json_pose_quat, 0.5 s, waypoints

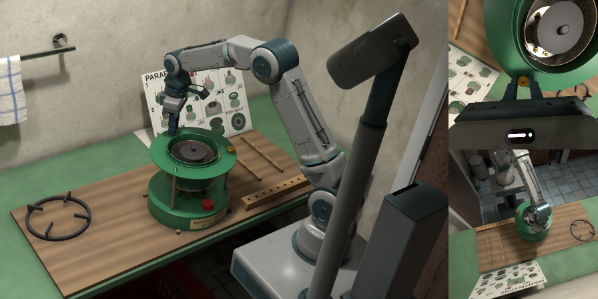R 619 130 242, 0 1 -100, -66 75 0, 23. Base. Camera -630 977 1253, 62 -53 -58, -58 -81 12
{"arm": {"position": [0.619, 0.130, 0.242], "rotation": [0.001, -0.350, 0.937, 0.003], "gripper": 0.023}, "base": [0.000, 0.000, 0.000]}

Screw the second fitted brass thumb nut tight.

{"arm": {"position": [0.619, 0.129, 0.244], "rotation": [0.001, -0.353, 0.936, -0.002], "gripper": 0.038}, "base": [0.000, 0.000, -0.001]}
